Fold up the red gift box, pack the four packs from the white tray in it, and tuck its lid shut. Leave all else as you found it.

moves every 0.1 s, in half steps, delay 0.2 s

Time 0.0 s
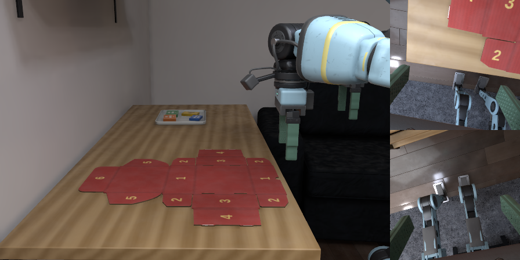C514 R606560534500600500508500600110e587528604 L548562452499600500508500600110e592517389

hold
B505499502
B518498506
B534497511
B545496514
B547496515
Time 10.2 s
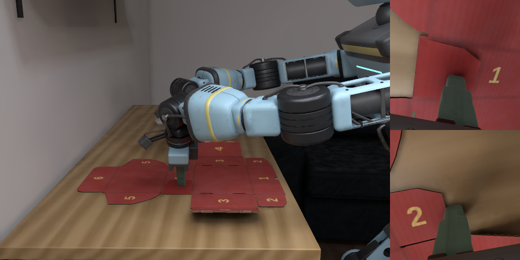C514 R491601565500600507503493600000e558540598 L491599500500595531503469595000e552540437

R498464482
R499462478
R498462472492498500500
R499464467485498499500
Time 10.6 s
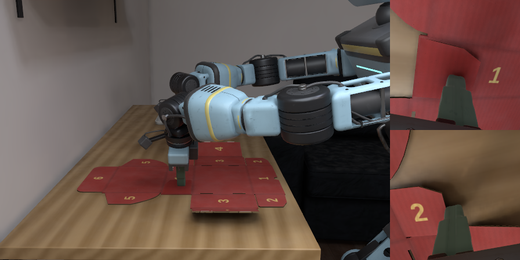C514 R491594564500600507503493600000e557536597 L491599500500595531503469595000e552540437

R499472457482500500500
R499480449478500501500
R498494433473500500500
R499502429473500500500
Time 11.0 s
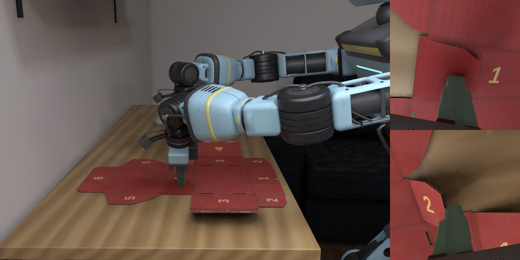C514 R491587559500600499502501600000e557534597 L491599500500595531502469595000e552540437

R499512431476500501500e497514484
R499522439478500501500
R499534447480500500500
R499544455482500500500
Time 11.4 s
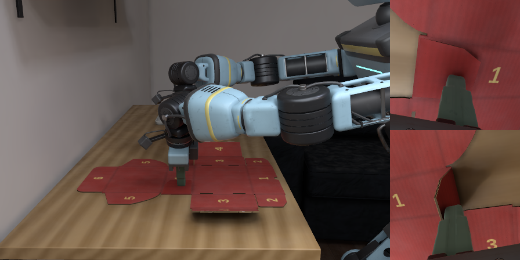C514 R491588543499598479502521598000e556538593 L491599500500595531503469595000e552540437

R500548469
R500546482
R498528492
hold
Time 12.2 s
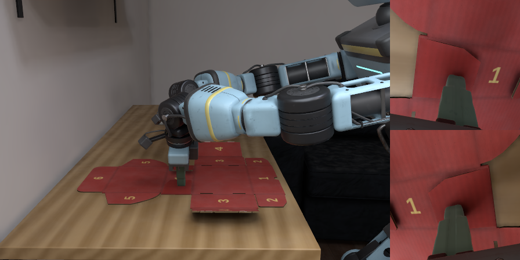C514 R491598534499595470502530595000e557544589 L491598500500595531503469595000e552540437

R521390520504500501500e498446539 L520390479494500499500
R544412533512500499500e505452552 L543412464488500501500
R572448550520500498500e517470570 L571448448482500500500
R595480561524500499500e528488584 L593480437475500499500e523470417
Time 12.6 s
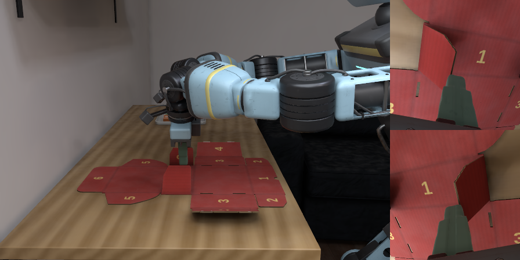C514 R494580537499596472502528596000e557537594 L494581497500596528503472596000e552533433

R606500567524500499500e537496586 L604500431473500500500e527478418
R608506567522500499500e540496579 L608504430475500499500e532486421
R608512565520500498500 L606510430479500498500e537492425
R606516567518500498500 L603516429481500498500e540498428
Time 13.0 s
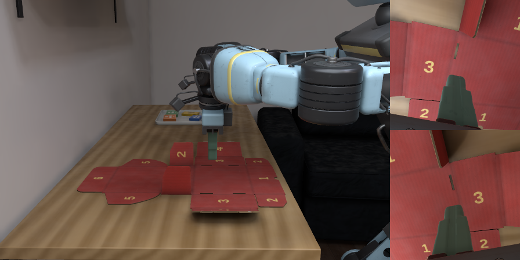C514 R514576549499599488502512599000e562533611 L513577484499599511502489599000e556526416

R605522568516500499500 L602522431484500499500e544502429
R599534561516500497500 L597534436485500499500e542508440
R570568540 L568570455489500498500e530528461
R535596521505500497500 L536596476e515542484
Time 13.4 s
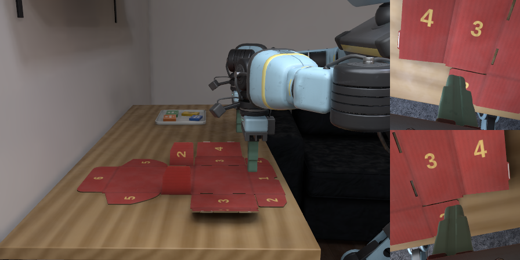C514 R536580563498600501502499600000e572533627 L535580469499600499502501600000e565525400

R512572508 L512570491
R503526503 L502524498
R502500500 L500502500
hold
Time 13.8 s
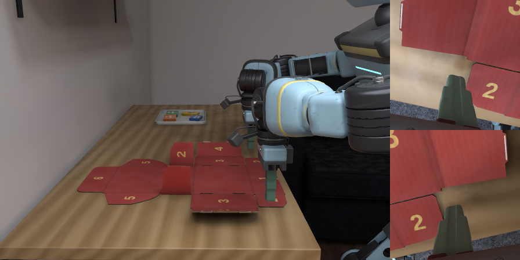C514 R543594567500600505502495600000e578539632 L542595464499600495502505600000e569532395

hold
hold
R500514498 L500512502
R501526494 L503526503
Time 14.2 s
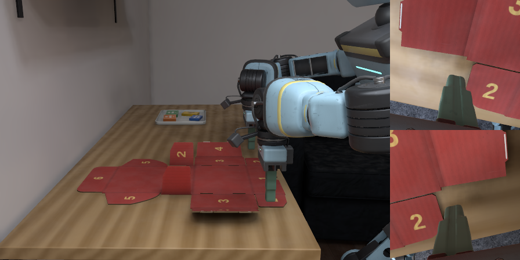C514 R543594567500600505502495600000e578539632 L542595464500600495502505600000e569532395

R500534492 L503534505
R500530492 L499530506
R501518487 L501518514
R501506485 L500504520
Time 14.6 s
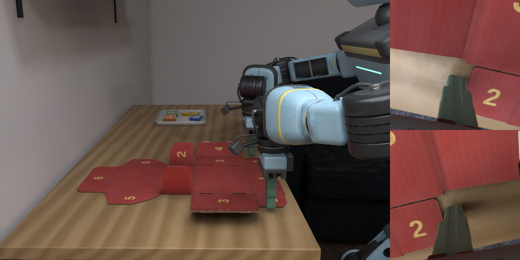C514 R543600566500600505502495600000e578543630 L542601465500600495502505600000e569535396

R500502490 L499498516
L500492508500500500500
L500480510
L501468512
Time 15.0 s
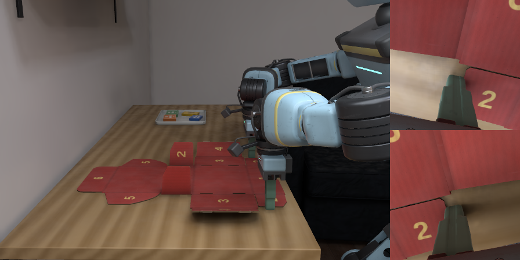C514 R544601564500600506502494600000e577543629 L543601467500600494502506600000e567536398

L499462516
L500460520
L500462527508500500500e493480508
L499466535514500499500
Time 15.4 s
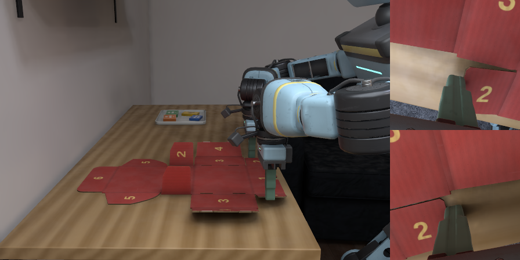C514 R544601564500600506502494600000e577543629 L543593469500600494502506600000e566532399

L501472543518502500500
L501480551522502499500
L502494565526500498500
L501502571527500500500
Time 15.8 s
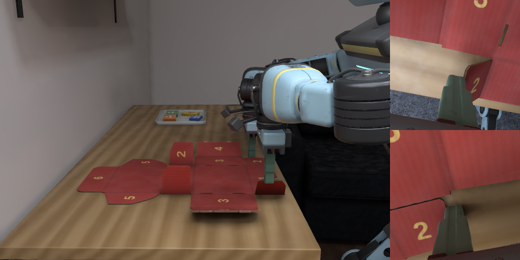C514 R543601564500600506502494600000e577543629 L543587475500600503502497600000e566530400

L501510569525500501500
L501522561522500499500e492524518
L501534553520500500500
L501542543518500500500
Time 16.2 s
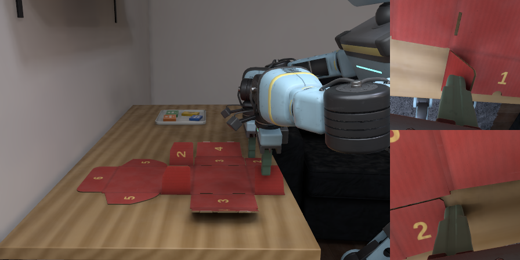C514 R543601564500600506502494600000e577543629 L543588490500598521502479598000e564534403

L500548531
R501502496 L500546518504500499500
R500502492 L500528510
R499500488
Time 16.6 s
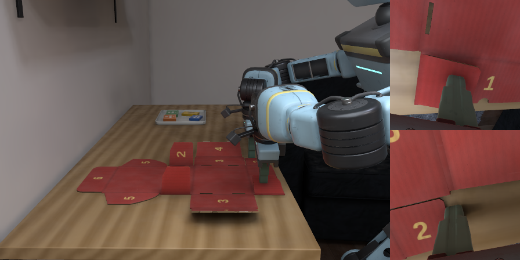C514 R543601564500600506502494600000e577543629 L543597498501595530502470595000e563541406

R499496488 L500508502
R499490488
R499478488
R499470486
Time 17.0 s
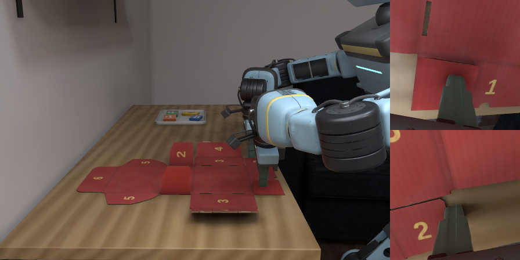C514 R543600564500600507503493600000e576543628 L543599499501595530502470595000e563543407

R500464482
R499462478
R498464474490498502500
R499466467484500501500
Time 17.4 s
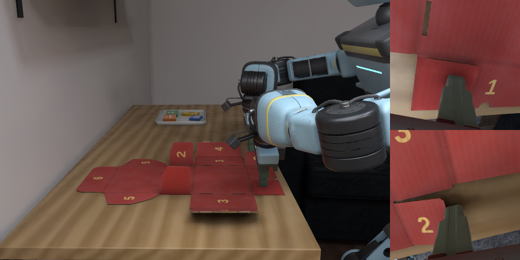C514 R544594562501600507503493600000e575541628 L543599498500595530502470595000e563543407

R499472459482500500500
R499480449480500500500e492496491
R498494435473498500500
R499502429471500500500
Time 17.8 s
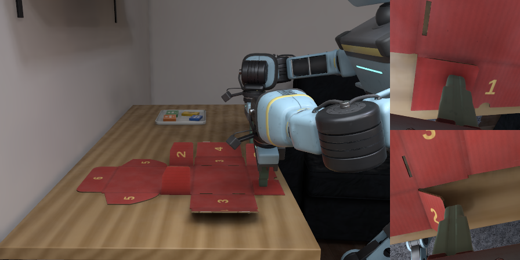C514 R543586556500600497503503600000e574539627 L543599499500595530502470595000e563543407

R500512433475500499500
R499520439480500500500
R499534447480500500500
R499542455482500500500
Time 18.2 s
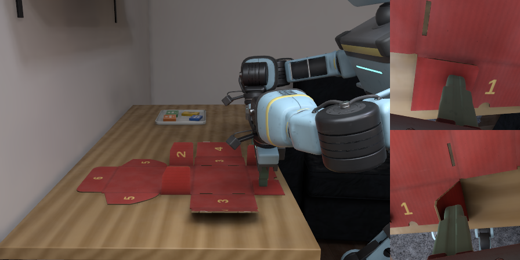C514 R543588541500598479502521598000e572542623 L543599499500595531502469595000e563543407

R500548469488500501500
R500546480
R500528492
R500510498e498498498
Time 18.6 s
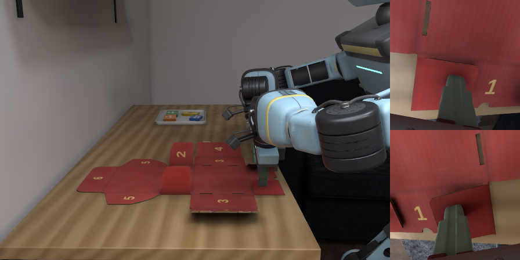C514 R543597533499595469502531595000e572550620 L543599499500595531502469595000e563543407

hold
R500498500 L500500502
R499464504 L500466500
R499424506 L499426496e495460495
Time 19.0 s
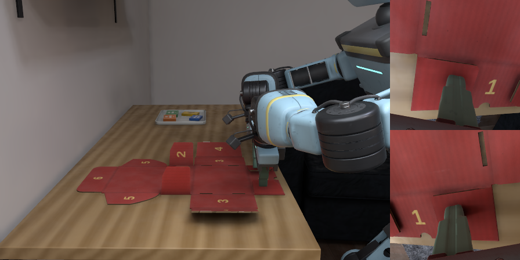C514 R543598532499595469502531595000e572551619 L543599499500595530502470595000e563543407

R504402509502500502500 L494402491498500500500e492442493
R515410513508500500500 L487406488494500501500
R545442519520500498500 L468440484484500499500
R574476523531500500500 L449474480473500500500
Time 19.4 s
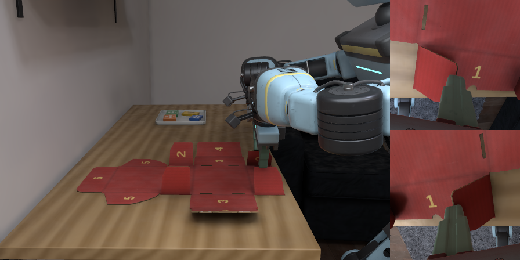C514 R544583533499595470502530595000e570544620 L543583497500596530502470596000e562536406

R585500525535500501500e482472481 L438496479469500500500
R577510524533500499500 L434506479469500500500
R552526522522500499500 L427522477476500501500
R525546519512500499500 L425538475482500502500
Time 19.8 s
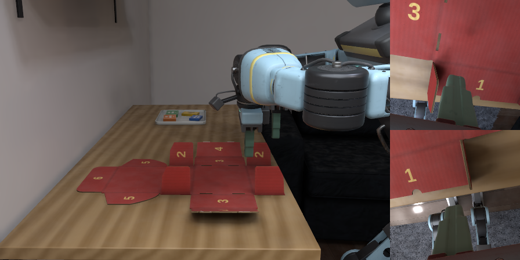C514 R561578539499600494502506600000e566536617 L530578493500600509502491600000e556527416

R502570520506500499500 L434546477490500500500e491510526
R490580519 L450544484e497512513
R491554514 L474528491
R497520505 L493512497
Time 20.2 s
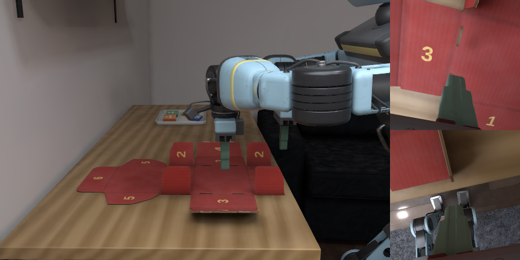C514 R563589542500600500502500600000e567540617 L517585489501600500502500600000e555528421

L498498500
L500500500500500502500
L500500500
hold
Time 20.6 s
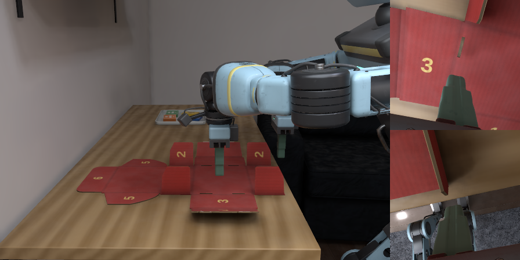C514 R562594543500600500502500600000e569543619 L515588488500600500502500600000e554530422

L500500500500500500540
R500500498 L498508500500500500540
L498516500500500500540
R498500498 L500522498500500500540
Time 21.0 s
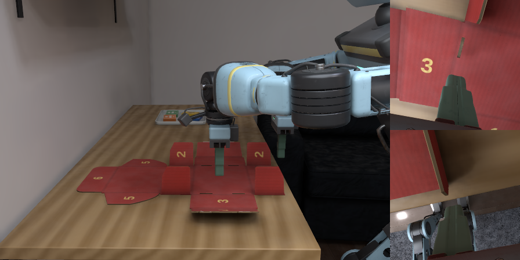C514 R562594543500600500502500600000e569543619 L515588488500600500502500600006e554530422

L500522498500500500540
L498520500500500500540
L498520500500500500540
L498520500500500500539
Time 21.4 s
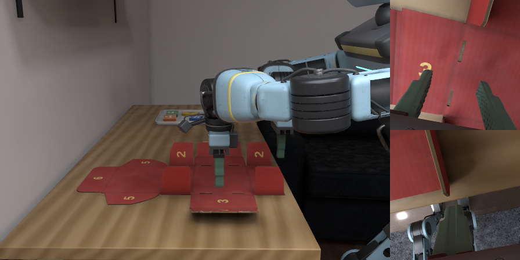C514 R562594543500600500502500600000e569543619 L514592488500600500502500600064e555532422

L500522498
L500530500
R498502500 L500538500
R490506500 L500538500
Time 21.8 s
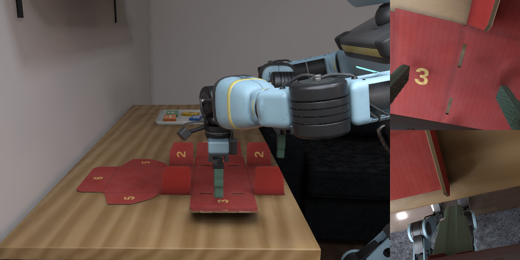C514 R562594543500600500502500600000e569543619 L514597488500600500502500600110e555534422

R480508500 L500534500
R477500499500500502500 L500536500
R475486499501500504500
R476474501499500506500
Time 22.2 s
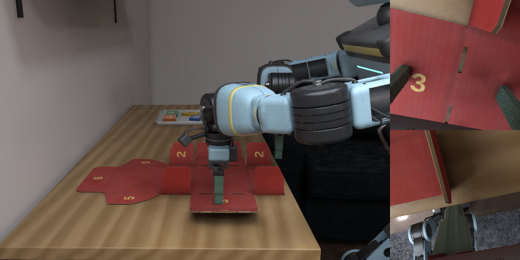C514 R560595543499600500502500600000e569544619 L514600488499600500502500600110e555537423

R474468502500500508500
R469466500501500512500
R461466500499502516500
R451470500500502518500 L500536500500502498500
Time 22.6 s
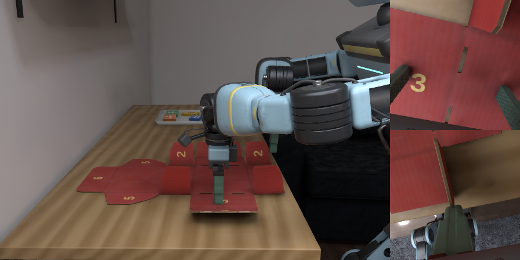C514 R556589543494600500502500600000e568541619 L514600488499600500502500600110e555537423

R447476501501500516500
R443482500501500512500e495480497
R441488500500500510500
R441498500501500504500
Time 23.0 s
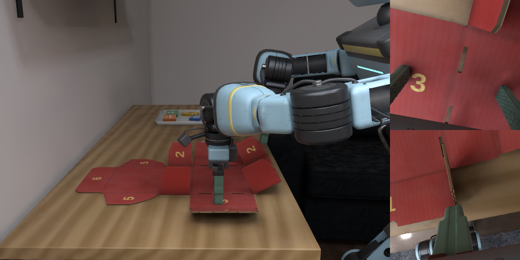C514 R548582543483599500502500600000e567537618 L514600488499600500502500600110e555537423

R441506500501500496500
R441512500500500490500
R443518500499500484500
R445522500500500480500
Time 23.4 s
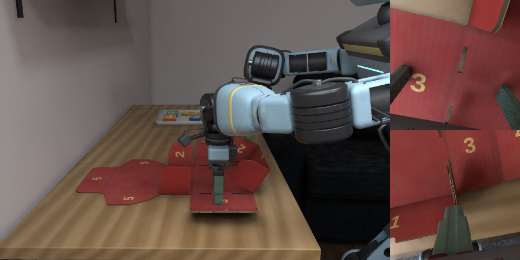C514 R537580543482598501502500600000e566534616 L514600488499600500502500600110e555537423

R449522499500500480500
R467518499499500486500
hold
R492510502
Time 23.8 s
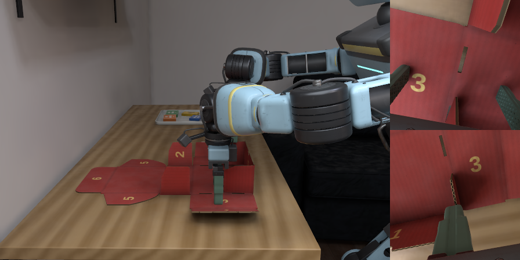C514 R526582543495600500502500600000e563535611 L514600488499600500502500600110e555537423

hold
L502536498500502500500
L500534498499502515500
L500532498500502529500e509504474
R494510501e500496500 L498532498499502535500e510504471
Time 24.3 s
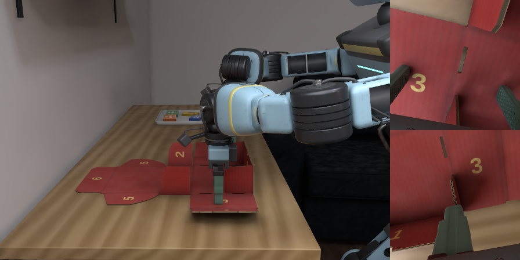C514 R526582543496600499502501600000e563535611 L514600488498600500502500600110e555537423

L496532499500502537500e511510475
L496532499500502537500e511514477
R490506502502502500500 L493532497501502535500e509518486
R464488502502500502500 L493534497500502520500
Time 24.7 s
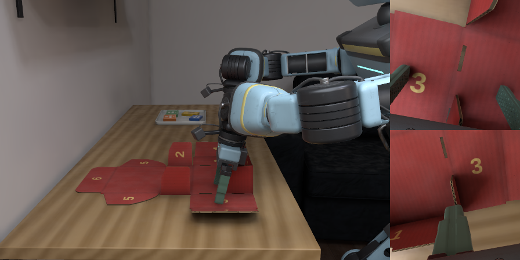C514 R526582543496600499502501600000e562535611 L514600488470595501502500600110e557535416

R433468502501500506500
R404472500500500510500
R388490502500500510500
R382500501500498510500
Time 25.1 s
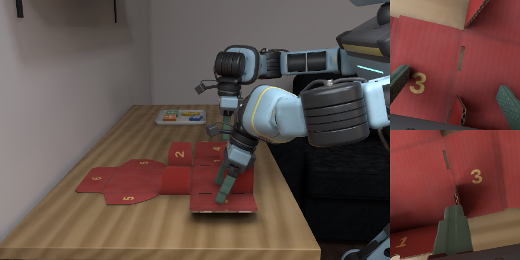C514 R519578543494600500502500600000e561532608 L514599488459591501502500600110e558536415

R380500501501498512500e479484441
R382500501501500512500e479480433
R388500502501500512500
R400514501501498512500
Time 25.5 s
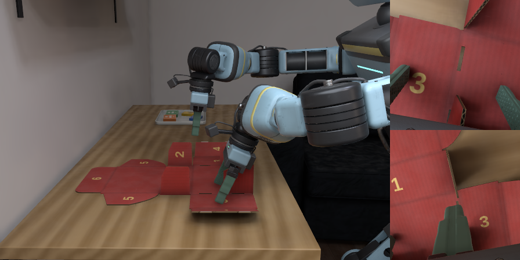C514 R496576544486599500502500600000e557530597 L514599488459591501502500600110e558536415

R412530500500498510500
R438556499499500506500
R473588500501500504500
R498590500
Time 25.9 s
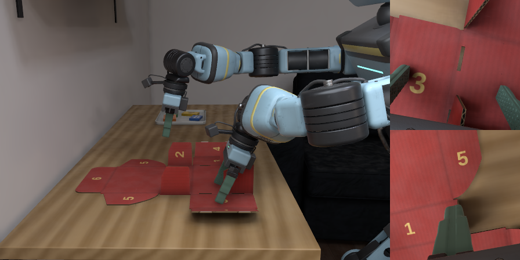C514 R474580545479598500501500600000e553530577 L514599488459591501502500600110e558536415

R502554500
hold
hold
hold
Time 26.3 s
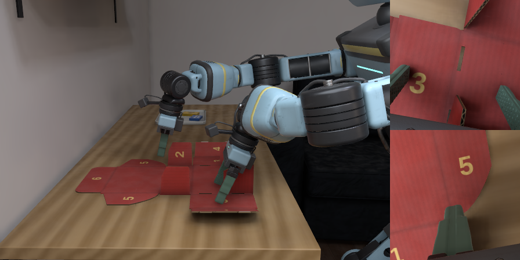C514 R473593545477597500501500600000e554536577 L514599488459591501502500600110e558536415

hold
hold
R494508499
R492510500
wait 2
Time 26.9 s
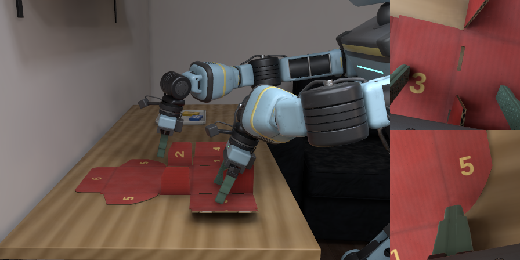C514 R473593545477597501501500600000e554536577 L514599488459591501502500600110e558536415

hold
R507510503500500490500
R517512503500500482500
R519502502499500486500
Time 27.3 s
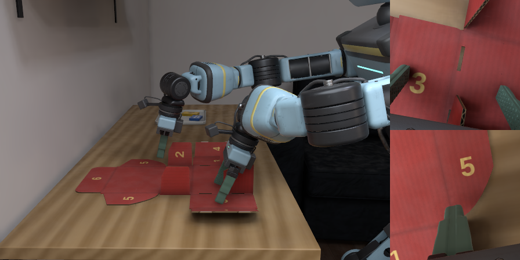C514 R473594545480598500501500600000e554536575 L514599488459591501502500600110e558536415

R515486503
R515474503500500502500
R518468500501500506500e502484555
R527468500499500506500e506484564
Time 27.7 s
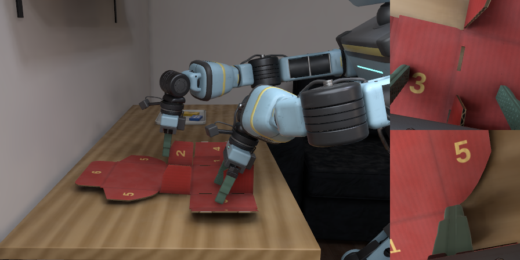C514 R477592545485599500501500600000e554536577 L514599488459591501502500600110e558536415

R535470499500500508500
R540474497500500508500
R546478496500500508500
R551486497500500510500
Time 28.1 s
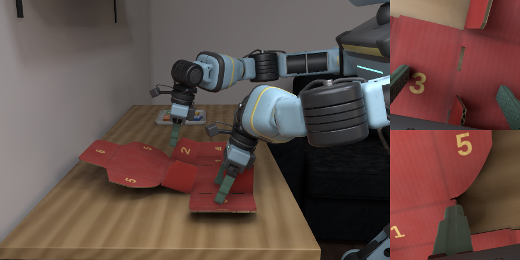C514 R483584545477597501501500600000e555533590 L514599488459591502503500600110e558536415

R553494497500500510500
R553504497498500509500
R553510497498500509500e517504543
R553520497500500508500e516506537
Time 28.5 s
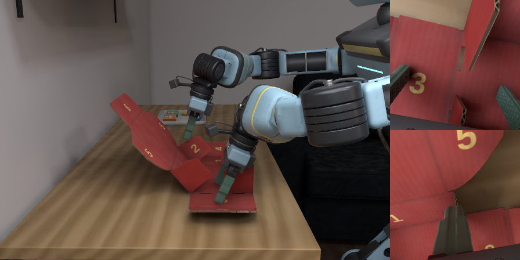C514 R494579545468595501502500600000e558532602 L514599488459591502503500600110e558536415

R548524496500500508500e515510530
R528522496499498504500
hold
R498512498500500498500
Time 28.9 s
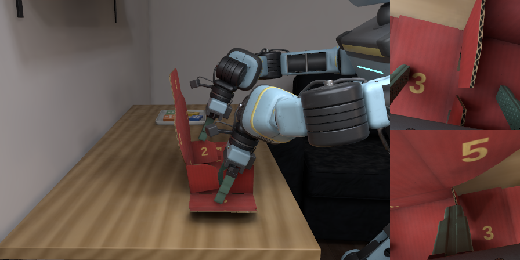C514 R505580544460592501502500600000e562533610 L514599488459591502503500600110e558536415

R496512499
hold
L493532497500500502460
L492516500500500508460
L490498502499500513460
